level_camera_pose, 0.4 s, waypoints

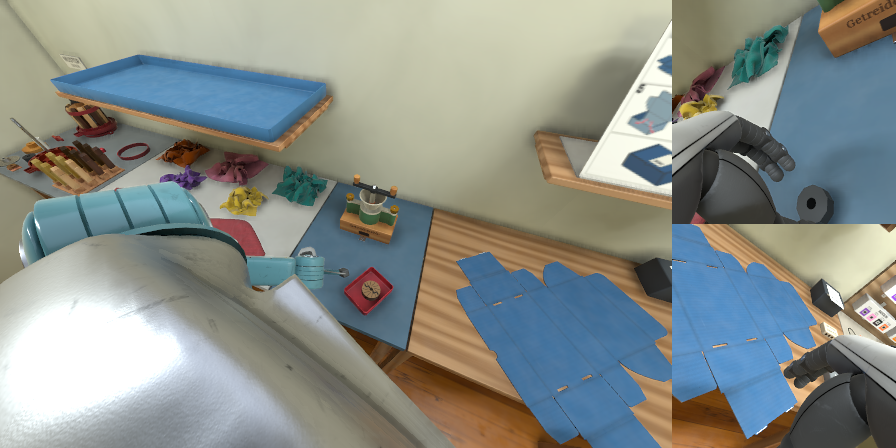R 531 543 -125, 0 100 0, 73 0 68, 96, tips 15 -12 123, 21 106 124, 4 106 125. L -78 646 345, 0 100 0, 30 0 -96, 49, tips 15 -15 124, 24 -79 125, 7 -79 125. Base. Head 47 50. Camera 698, 0 77 64, 100 0 0
R633636219500600500573500568096t500500500i500500500m500500500 L481662336500600500530500404049t500500500i500500500m500500500 B500500500 E500500

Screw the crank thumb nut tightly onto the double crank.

L481667336499600500529500404042t500496500i500504500m500504500 E499500
